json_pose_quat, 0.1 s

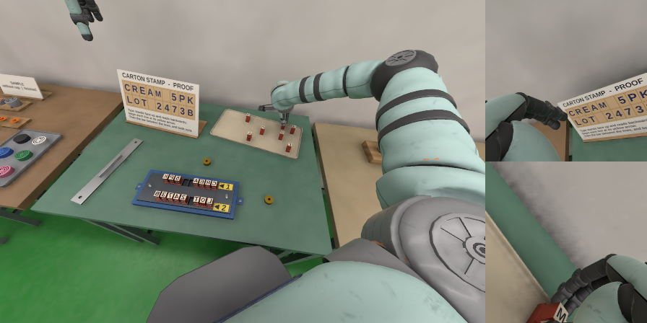R 577 -445 37, -17 -17 -97, 72 -69 0, 13, tips 13 26 104, 20 52 105, 5 52 105. L 541 64 414, 0 0 -100, -100 0 0, 81, tips 13 10 103, 20 -89 104, 5 -89 105. Base. Head -23 47. Camera 134 -32 505, 53 -27 -81, -39 -92 5
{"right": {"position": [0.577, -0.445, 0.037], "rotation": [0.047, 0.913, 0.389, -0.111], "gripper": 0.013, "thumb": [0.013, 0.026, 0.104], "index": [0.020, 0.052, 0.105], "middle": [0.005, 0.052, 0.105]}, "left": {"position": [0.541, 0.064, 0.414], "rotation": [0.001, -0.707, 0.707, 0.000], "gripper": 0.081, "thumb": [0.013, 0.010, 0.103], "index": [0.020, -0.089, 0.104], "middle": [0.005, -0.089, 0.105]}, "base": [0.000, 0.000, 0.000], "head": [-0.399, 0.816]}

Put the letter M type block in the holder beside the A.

{"right": {"position": [0.578, -0.446, 0.044], "gripper": 0.000, "thumb": [0.014, 0.040, 0.099], "index": [0.019, 0.045, 0.103], "middle": [0.005, 0.046, 0.102]}, "left": {"rotation": [0.000, -0.707, 0.707, -0.001], "middle": [0.005, -0.090, 0.105]}}
